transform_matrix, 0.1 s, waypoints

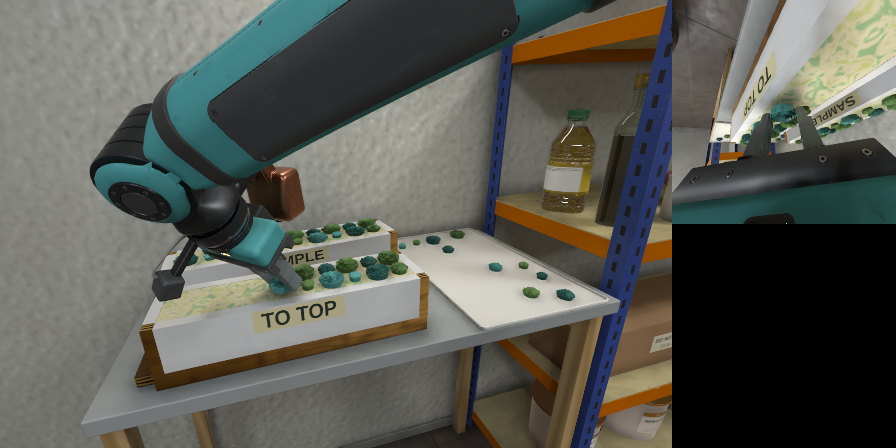R 602 501 117, 42 -42 -80, 71 71 0, 34. Camera 184 507 334, 92 -20 -33, -23 -97 -5
matrix: -0.564 0.709 0.424 0.602 0.569 0.705 -0.423 0.501 -0.599 0.003 -0.801 0.117; gripper: 0.034

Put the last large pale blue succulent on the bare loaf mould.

matrix: -0.555 0.718 0.420 0.602 0.575 0.696 -0.430 0.501 -0.601 0.003 -0.799 0.109; gripper: 0.041
